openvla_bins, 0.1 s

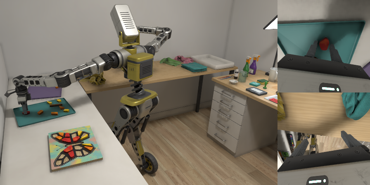R -48 -369 2116, -1 92 39, 68 -28 68, 110. L -744 119 1527, -1 92 40, -30 -38 87, 41. Base. Camera 750, 1 -92 -39

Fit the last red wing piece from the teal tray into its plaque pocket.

128 128 128 128 128 128 255 128 128 128 128 128 128 95 128 128 128
